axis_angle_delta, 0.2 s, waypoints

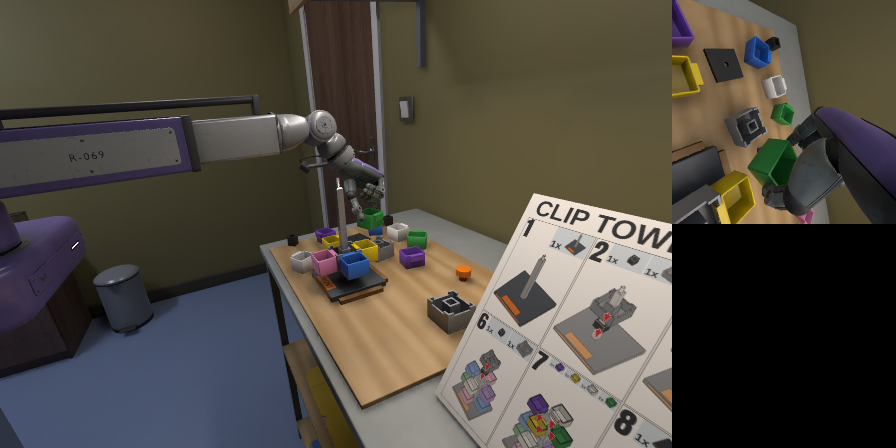R 755 33 142, 0 -48 -87, 89 40 -22, 24, tips 15 15 122, 15 76 123, 7 32 71, -8 28 66, -17 31 57. Base. Camera 423 -634 395, 32 88 -34, 92 -37 -10

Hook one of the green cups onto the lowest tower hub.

position: -5.9 1.9 -0.8; rotation: -0.07 -0.05 -1.00 15.2; gripper: 1.0; thumb: 0.1 1.3 -0.2; index: 0.1 -1.4 -0.1; middle: 0.0 0.0 -0.1; ring: 0.0 0.0 -0.2; little: 0.0 0.0 0.0
base: 0.0 0.0 0.0
